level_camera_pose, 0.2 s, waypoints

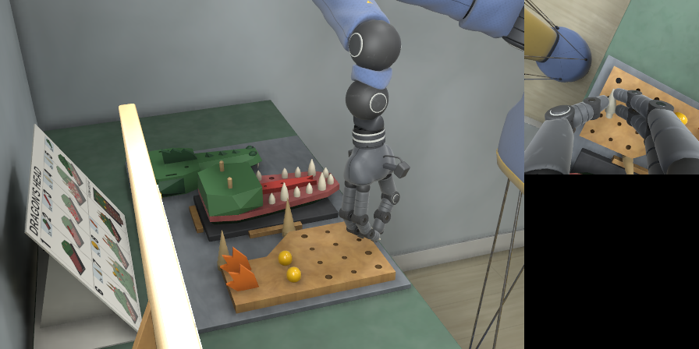R 194 709 1038, 7 99 -11, -78 -1 -63, 8, tips 0 -16 176, 15 12 177, -15 17 178. Base. Camera 809, -2 49 87, 100 3 0
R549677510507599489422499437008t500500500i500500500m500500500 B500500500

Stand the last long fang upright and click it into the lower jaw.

R549675509515596477423497436000t500507497i500495498m500492497
